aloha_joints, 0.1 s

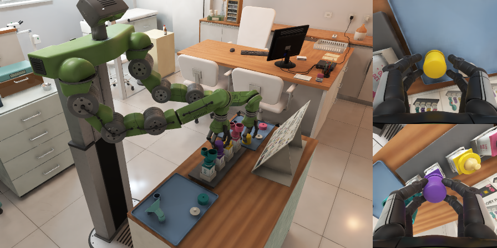R joints -38 32 48 30 125 141 114, 524 151 156, 1 0 -100, 65 76 0, 25, tips 19 -20 146, 18 21 145, -18 20 146, -18 -20 145. L joints 24 34 37 21 143 113 3, 604 433 41, 0 0 -100, 43 90 0, 51, tips 19 33 147, 18 -34 147, -18 -34 147, -18 34 147. Torso joints 750. Base. Camera 828 -850 952, -36 76 -55, 90 43 -1
[0.421, 0.598, 0.649, 0.367, 2.493, 1.972, 0.056, 0.41, 0.019, 0.033, 0.147, 0.018, -0.034, 0.147, -0.018, -0.034, 0.147, -0.018, 0.034, 0.147, -0.670, 0.554, 0.842, 0.522, 2.173, 2.467, 1.987, 0.19, 0.019, -0.020, 0.146, 0.018, 0.021, 0.145, -0.018, 0.020, 0.146, -0.018, -0.020, 0.145, 0.750, 0.000, 0.000, 0.000]

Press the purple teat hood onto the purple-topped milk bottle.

[0.421, 0.602, 0.644, 0.366, 2.495, 1.969, 0.058, 0.41, 0.019, 0.033, 0.146, 0.018, -0.034, 0.147, -0.018, -0.033, 0.147, -0.018, 0.034, 0.146, -0.671, 0.555, 0.830, 0.527, 2.179, 2.458, 1.995, 0.08, 0.017, 0.012, 0.129, 0.022, -0.023, 0.117, -0.014, -0.024, 0.118, -0.014, 0.023, 0.119, 0.750, 0.000, 0.000, 0.000]
